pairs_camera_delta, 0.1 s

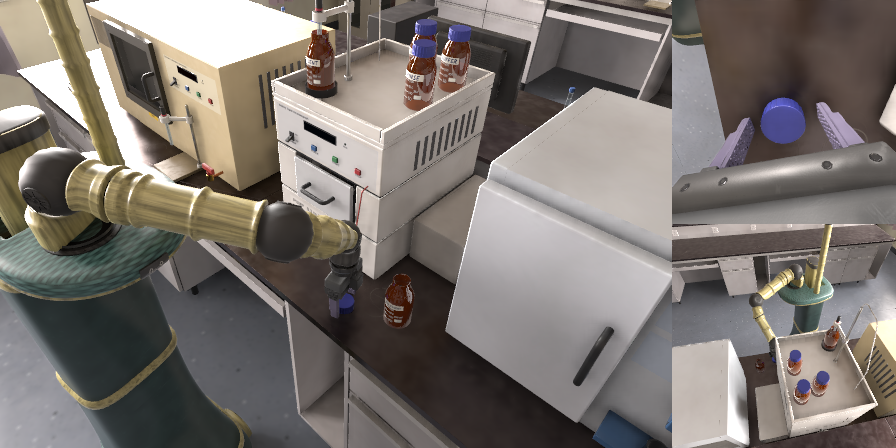R 20 198 1205, 1 76 65, 50 -57 66, 80. Camera 951, -1 -76 -65

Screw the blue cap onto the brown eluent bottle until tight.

position x=-1 y=+1 z=+0 rotation rx=+0.0 ry=-0.4 rz=-0.3 grip=-40
